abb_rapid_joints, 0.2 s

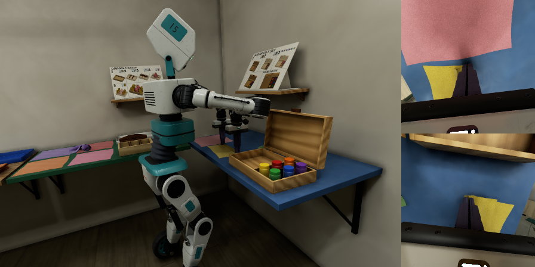R joints 74 44 -91 116 -106 84 -5, 382 -161 819, 0 0 -100, -98 21 0, 2. L joints 102 14 -126 95 -79 57 -28, 439 62 814, 0 0 -100, 98 -21 0, 2. Torso joints 356. Base. Camera -401 -1083 1234, 49 84 -23, 85 -51 -8
T_ROB_R: MoveAbsJ [73.8,43.8,-91.1,116.0,-105.8,84.0,-5.0], vmax, fine, tool0;
T_ROB_R: g_MoveTo 1.9;
T_ROB_L: MoveAbsJ [102.0,14.1,-125.6,95.0,-79.3,56.9,-28.0], vmax, fine, tool0;
T_ROB_L: g_MoveTo 1.9;
Set_torso [355.7];
Set_base [0.0,0.0,0.0];

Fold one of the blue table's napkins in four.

T_ROB_R: MoveAbsJ [73.5,43.9,-91.3,116.6,-106.2,83.9,-4.5], vmax, fine, tool0;
T_ROB_R: g_MoveTo 16.9;
T_ROB_L: MoveAbsJ [102.0,14.2,-125.8,95.6,-79.7,56.6,-27.4], vmax, fine, tool0;
T_ROB_L: g_MoveTo 16.9;
